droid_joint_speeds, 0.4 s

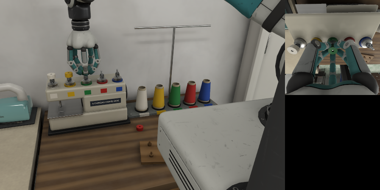R joints -27 54 60 0 66 170, 677 317 229, 0 0 -100, -80 -60 1, 24, tips 0 -20 146, 19 -6 146, 12 17 146, -11 16 147, -18 -5 146. Torso joints 748. Base. Camera -156 340 524, 86 -26 -44, -28 -96 2

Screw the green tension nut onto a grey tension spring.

[0.00, -0.01, 0.01, 0.00, 0.00, 0.00, 0.81, 0.000, -0.010, 0.000, 0.012, -0.006, 0.000, 0.009, 0.009, 0.000, -0.009, 0.010, 0.000, -0.009, -0.004, 0.000, 0.000, 0.000, 0.000, 0.000]
